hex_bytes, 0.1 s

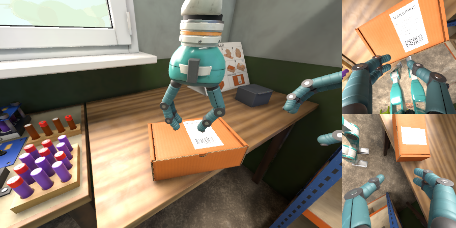R 273 145 216, -50 85 18, -14 -28 95, 63, tips 0 -41 145, 12 40 147, -12 40 147. L 39 159 229, -2 100 4, 96 3 -29, 35, tips 0 26 145, 12 -25 146, -12 -25 147. Base. Head 0 31. Camera 307, 0 51 86, 100 0 0

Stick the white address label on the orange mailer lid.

8008008008008008007D88008008008008008008008008007987647C8800800800A7F8008247FF8007D48018007DE800800800800800800
